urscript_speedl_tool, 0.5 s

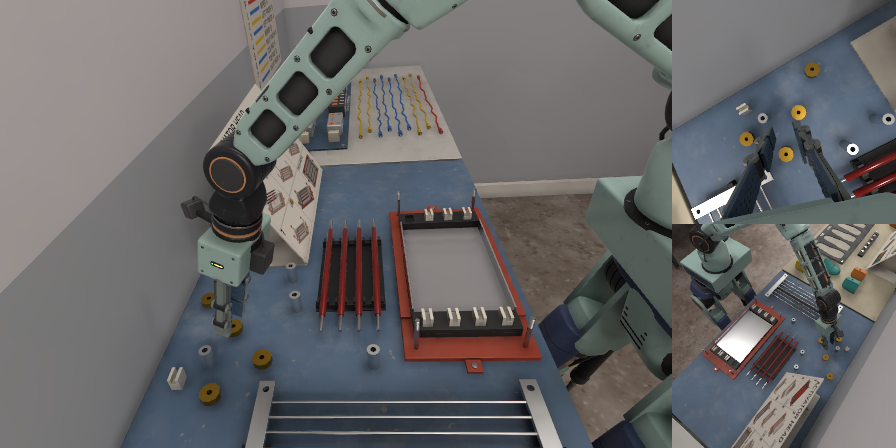R -206 476 448, -28 96 5, 29 3 96, 32. Base. Camera 564, -5 57 82, 100 8 0

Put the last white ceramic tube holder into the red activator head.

speedl(in_tool([0.100, -0.142, 0.070, 0.07, 0.08, -0.44]), a=5)
rq_move(190)
set_base([0.000, 0.000, 0.000])
